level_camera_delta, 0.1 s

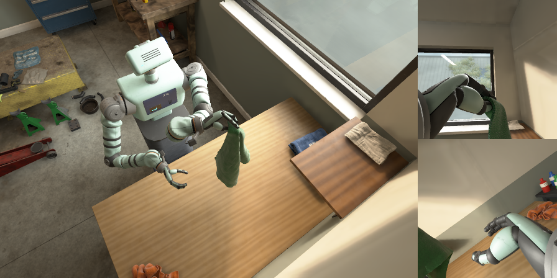R -88 1054 356, 99 14 -3, -3 0 -100, 46, tips 13 10 104, 18 69 105, 3 69 106. L 111 660 413, 90 36 -24, -43 65 -63, 0, tips 13 -32 105, 19 -43 106, 4 -43 106. Base. Camera 1342, 2 88 48, 100 -3 0

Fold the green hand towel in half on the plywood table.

R500500500t500500500i500500500 L500500500500500500500t502476489i497515493m500508495 B500500500
